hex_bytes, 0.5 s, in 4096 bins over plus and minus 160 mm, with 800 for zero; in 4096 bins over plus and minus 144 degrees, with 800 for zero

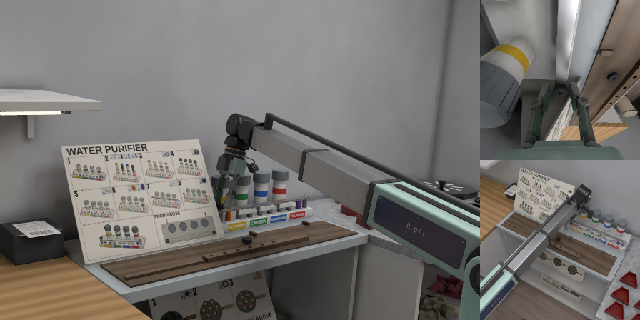R -27 405 1594, -19 96 -19, 72 0 -70, 34. Base. Camera 495, 1 17 99, 100 -6 0

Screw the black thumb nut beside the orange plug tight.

7F37C57FA7787FF624FFF800800800
